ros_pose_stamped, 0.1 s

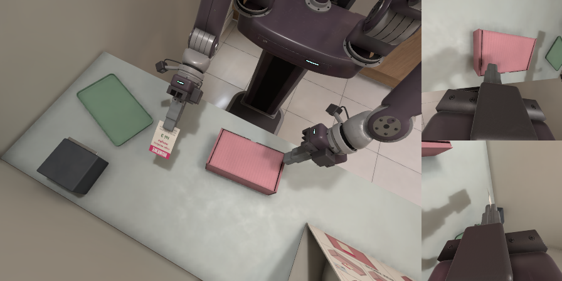R 562 -201 1001, 89 5 -46, 46 4 89, 0. L 481 117 980, 28 -38 -88, -2 -92 39, 0. Base. Camera 728 -28 1488, -35 -11 -93, -47 88 7
right_pose: {position: {x: 0.5624, y: -0.2012, z: 1.0008}, orientation: {x: 0.583, y: 0.624, z: 0.378, w: 0.359}}
right_gripper: {position: 0.0003}
left_pose: {position: {x: 0.4814, y: 0.1171, z: 0.9804}, orientation: {x: 0.970, y: 0.020, z: 0.139, w: 0.200}}
left_gripper: {position: 0.0000}
base: {forward: 0.0000, left: 0.0000, turn_left: 0.000}

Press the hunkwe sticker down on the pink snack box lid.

right_pose: {position: {x: 0.5470, y: -0.1671, z: 1.0069}, orientation: {x: 0.582, y: 0.628, z: 0.376, w: 0.354}}
right_gripper: {position: 0.0000}
left_pose: {position: {x: 0.5091, y: 0.1133, z: 0.9716}, orientation: {x: 0.974, y: 0.029, z: 0.099, w: 0.204}}
left_gripper: {position: 0.0002}
